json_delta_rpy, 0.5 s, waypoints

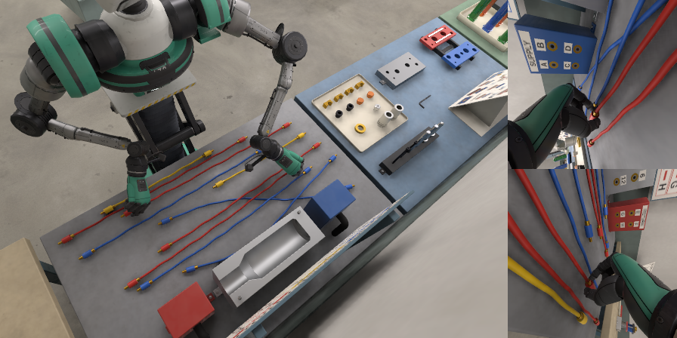R 281 -271 27, -1 -66 -75, 100 -1 -1, 5, tips 15 33 125, 16 61 126, 6 44 64, -10 41 57, -22 41 52. L 475 314 30, -5 65 -76, -100 -8 0, 3, tips 15 -34 124, 15 -61 125, 6 -44 65, -10 -41 57, -22 -41 52. Base. Camera 752 -238 1068, -31 35 -89, 60 79 10

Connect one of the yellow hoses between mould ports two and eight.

{"right": {"position": {"x": -2.1, "y": -27.7, "z": -14.6}, "rotation": {"roll": -0.1, "pitch": 0.0, "yaw": -0.1}, "grip": 0.00, "thumb": {"thumb_x": 1.0, "thumb_y": 9.1, "thumb_z": -2.3}, "index": {"index_x": 1.0, "index_y": -9.0, "index_z": -3.0}, "middle": {"middle_x": 0.0, "middle_y": 1.0, "middle_z": -1.0}, "ring": {"ring_x": -1.0, "ring_y": 2.0, "ring_z": -1.0}, "little": {"little_x": 0.4, "little_y": 0.0, "little_z": 0.3}}, "left": {"position": {"x": -2.9, "y": 48.0, "z": -13.8}, "rotation": {"roll": 0.4, "pitch": 0.1, "yaw": -3.7}, "grip": 0.00, "thumb": {"thumb_x": 2.1, "thumb_y": -16.4, "thumb_z": -6.1}, "index": {"index_x": 3.0, "index_y": 17.8, "index_z": -6.3}, "middle": {"middle_x": 0.0, "middle_y": -1.0, "middle_z": -2.6}, "ring": {"ring_x": -0.1, "ring_y": -2.1, "ring_z": -1.3}, "little": {"little_x": 0.1, "little_y": -0.8, "little_z": -1.4}}, "base": {"forward": 0.1, "left": -0.1, "turn_left": 0.0}}
